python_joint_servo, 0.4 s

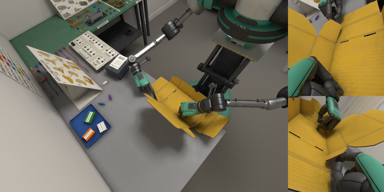R joints 31 30 -11 68 91 -77 -83, 536 -217 804, 12 38 -92, 26 88 40, 0, tips 32 78 95, 28 110 121, 5 41 64, -10 38 58, -22 37 55. L joints 39 29 -47 97 52 -63 -16, 493 33 815, 2 0 -100, -52 85 -2, 0, tips 21 -44 80, 18 -44 123, 6 -43 74, -10 -40 66, -22 -39 60. Torso joints 266. Base. Camera 802 144 1559, -26 -42 -87, -72 69 -12
right.servo_j([0.535, 0.523, -0.199, 1.184, 1.595, -1.341, -1.441])
right.gripper.move(0.000)
right.move_thumb(0.032, 0.078, 0.095)
right.move_index(0.028, 0.110, 0.121)
right.move_middle(0.005, 0.041, 0.064)
right.move_ring(-0.010, 0.038, 0.058)
right.move_little(-0.022, 0.037, 0.055)
left.servo_j([0.679, 0.515, -0.816, 1.697, 0.915, -1.093, -0.275])
left.gripper.move(0.000)
left.move_thumb(0.021, -0.044, 0.080)
left.move_index(0.018, -0.044, 0.123)
left.move_middle(0.006, -0.043, 0.074)
left.move_ring(-0.010, -0.040, 0.066)
left.move_little(-0.022, -0.039, 0.060)
torso.move(0.266)
base.move(0.000, 0.000, 0.000)

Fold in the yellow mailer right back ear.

right.servo_j([0.261, 0.605, -0.161, 1.672, 1.438, -1.135, -1.041])
right.move_index(0.029, 0.110, 0.121)
right.move_middle(0.005, 0.040, 0.065)
left.servo_j([0.669, 0.513, -0.825, 1.675, 0.911, -1.083, -0.287])
left.move_thumb(0.021, -0.045, 0.080)
left.move_index(0.016, -0.055, 0.126)
left.move_middle(0.006, -0.044, 0.074)
